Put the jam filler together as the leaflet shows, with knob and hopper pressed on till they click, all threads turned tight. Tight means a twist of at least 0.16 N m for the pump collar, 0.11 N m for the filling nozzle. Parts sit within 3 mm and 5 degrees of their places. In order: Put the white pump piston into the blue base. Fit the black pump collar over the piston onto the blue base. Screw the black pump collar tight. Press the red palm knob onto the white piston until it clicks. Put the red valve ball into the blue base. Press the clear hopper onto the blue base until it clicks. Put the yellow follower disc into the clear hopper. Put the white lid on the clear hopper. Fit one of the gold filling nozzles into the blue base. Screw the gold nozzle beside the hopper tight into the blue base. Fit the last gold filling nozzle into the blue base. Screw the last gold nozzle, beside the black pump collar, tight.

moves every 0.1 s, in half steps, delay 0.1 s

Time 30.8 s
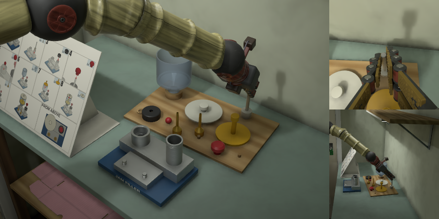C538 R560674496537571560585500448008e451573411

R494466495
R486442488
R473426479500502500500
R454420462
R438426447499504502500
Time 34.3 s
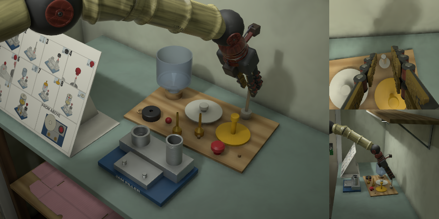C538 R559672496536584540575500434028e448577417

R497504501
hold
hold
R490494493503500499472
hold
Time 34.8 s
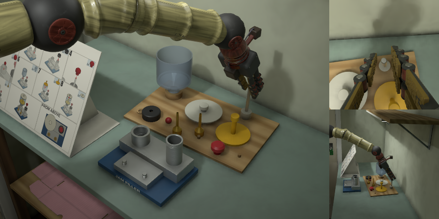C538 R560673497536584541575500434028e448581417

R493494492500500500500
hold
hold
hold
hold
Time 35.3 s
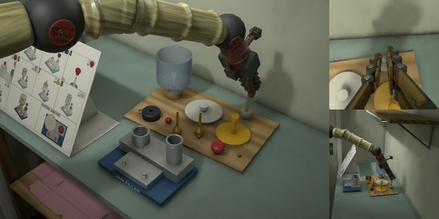C538 R560673497536584541575500433009e448582417

hold
hold
hold
hold
hold
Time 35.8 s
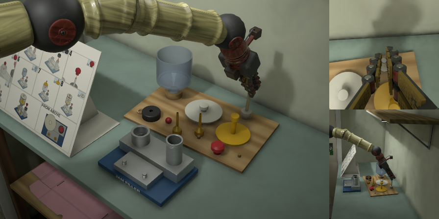C538 R560673497536584541575500433008e448582417

R490480493
R489462492
R481436485
R468422474
R455418461
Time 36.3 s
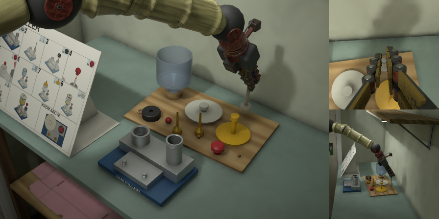C538 R558663495537583541574500433008e447562416

R441432449
R434446440
R430454436
R426462434
R423466432
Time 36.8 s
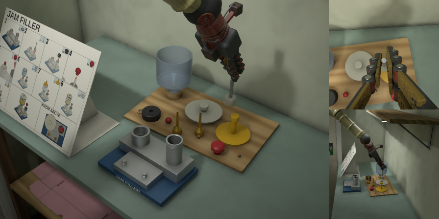C538 R541648480537583541574499433008e439528408

R421470431
R422470429
R423472428
R423474428
R424476426
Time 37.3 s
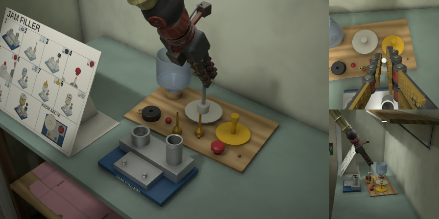C538 R521641461537583541574499433008e428508398

R426474425
R427476423
R428478422
R433482417
R437486417
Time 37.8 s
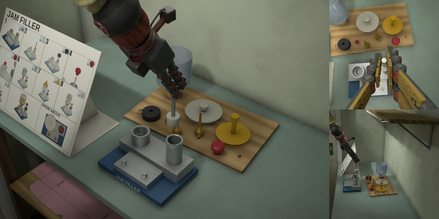C538 R502634440537584541574500433008e413496385

R446506426
R455528440
R474538464
R491534486500498500500
R499520497
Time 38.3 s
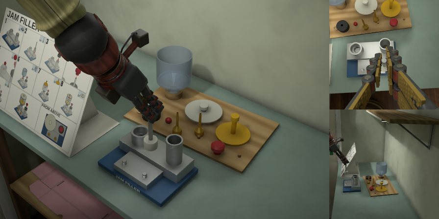C538 R492641427536584541575500434008e408498379

R498506499
hold
hold
hold
hold
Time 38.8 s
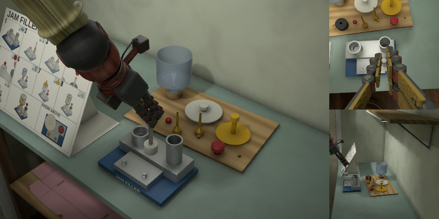C538 R492642427536584541575500434008e408498378

R502498501
R503498504
hold
R498498499
hold
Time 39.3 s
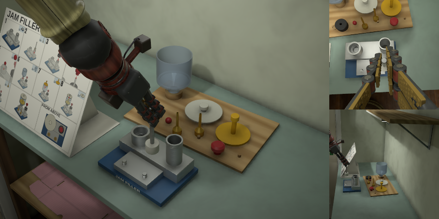C538 R493642428536584541575500434008e409499379

hold
R507496508
R518496521
R533498536
R544496546498500499500
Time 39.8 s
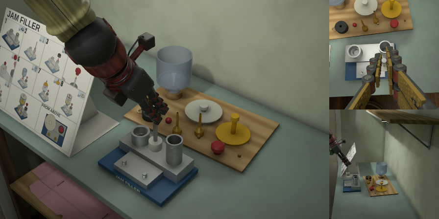C538 R497642432536584541575500434008e413500382

R546496549
R541496546
R524504528
R509510509
R499512497
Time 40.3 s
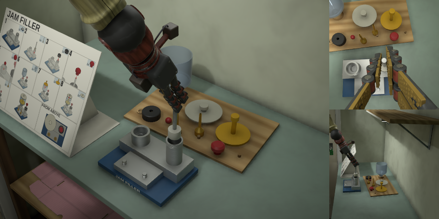C538 R506644442536584540575499434008e420503388

R497508496
R496508498
R498512499
R498526499
R496538498
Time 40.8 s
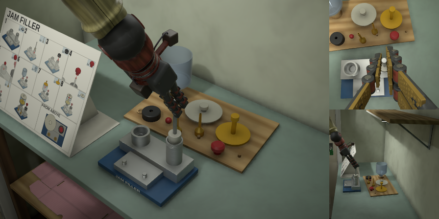C538 R506647442536584540575499434008e421505388

R496550498
R498560499
R498562499
R498560499
R496550498
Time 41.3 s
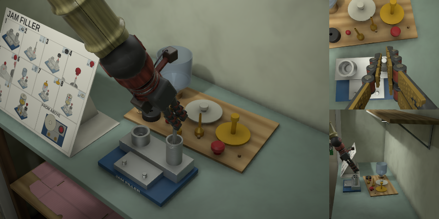C538 R506659442536584540575499434008e424516390

R496540498
hold
R496516498
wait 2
R497504496
R497498496500500500526
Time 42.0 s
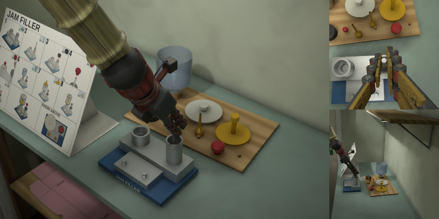C538 R506663442536584540575499434008e424519390

hold
R496496498
hold
hold
hold
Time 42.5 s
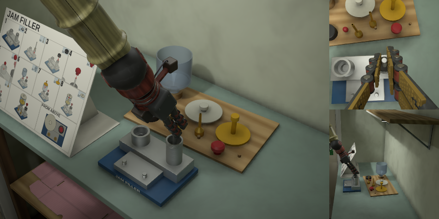C538 R506663442536584540575499434017e424518390

hold
hold
R497496496
R491484491
R485466485498498499540
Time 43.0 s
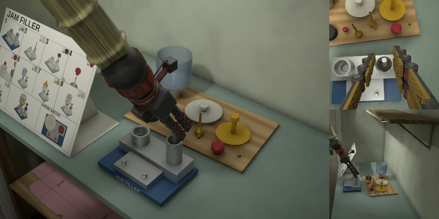C538 R506662442536584540575499434034e423517389

R480438483492488494500
R473424486486472488500
R474436507476448481500
R476464528467430473500
R483488541464422470500
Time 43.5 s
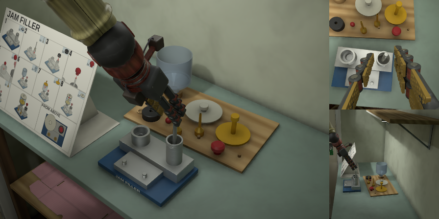C538 R500647440535585539589482458048e416505388

R488502544466422471500
R490508540468422470500
R488508539469422468500
R488510536470422466500
R490510536472420467500
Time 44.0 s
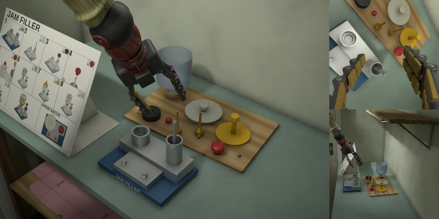C538 R498649452533587536581454536074e415508395

R490514536471420469500
R492514537471422469500
R492516537471422469500
R492516537470422471500
R491516534467422472500
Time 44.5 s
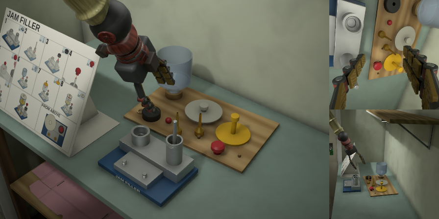C538 R496654463532588536518457589074e414515400

R493514535469420473500
R493516535467420476500
R492518532468420479500
R492518532467420481500
R492518532468418483500
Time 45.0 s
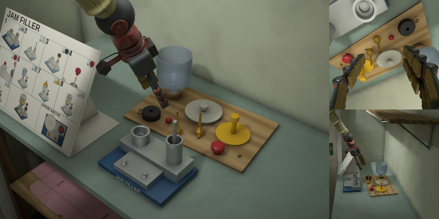C538 R494659473527591530443490582074e416520408

R492516532469418486500
R493518530469418490500
R492518532471416491500
R494520533471416494500
R492520532472416497500
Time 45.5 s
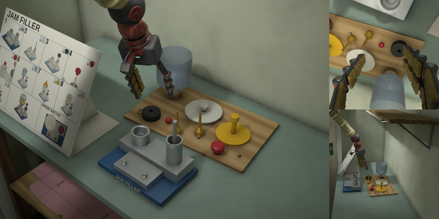C538 R492665482518596521404513524074e419527416

R493520530476414499500
R494522529479412500500
R492522528481412501500
R491524529483412502500
R492528528485412503500
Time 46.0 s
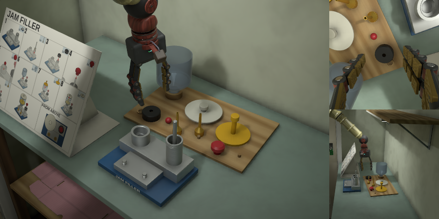C538 R491672491507599508418511444074e423540426

R493542530488416505500
R493550530493426505500
R495548518496452503500
R498534504500480500500
R497516496
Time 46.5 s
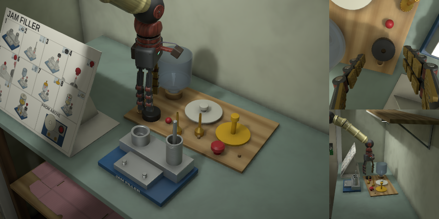C538 R489685499500600500473500404074e425559434

hold
hold
R499496497500500500500
hold
hold
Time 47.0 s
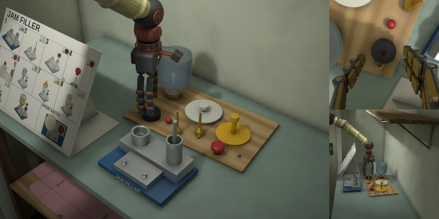C538 R489686499500600500474500403074e426560434

hold
hold
R498494495
R499494493
hold
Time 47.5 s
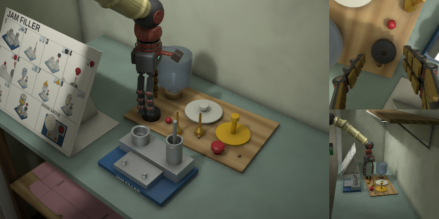C538 R489686498500600500474500403074e426559434

hold
R497496496
hold
R499502497
R500512500
R498522499
R498530499
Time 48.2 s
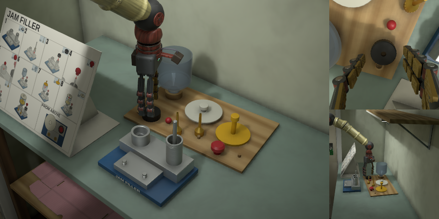C538 R489689498500600500474500403074e426562435

R498528499
R499522497
R499510497
hold
R497498496
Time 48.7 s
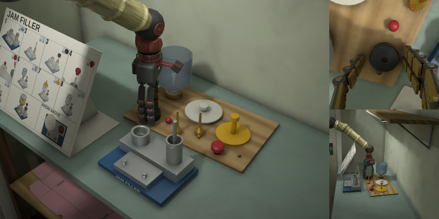C538 R489695499500600500474500403074e426567435

hold
R499496497500500500476
hold
hold
R497496496
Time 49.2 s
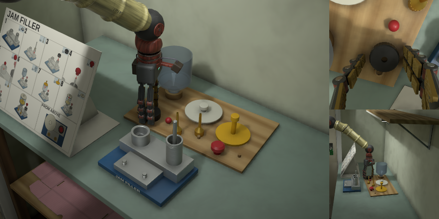C538 R489695499500600500474500403074e426567435

hold
hold
hold
hold
hold
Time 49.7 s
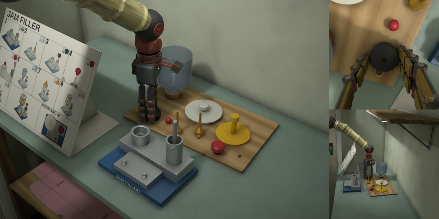C538 R489695499500600500474500403054e426567435

R499496497502500501495
hold
R500496496500500500500
hold
R497496496
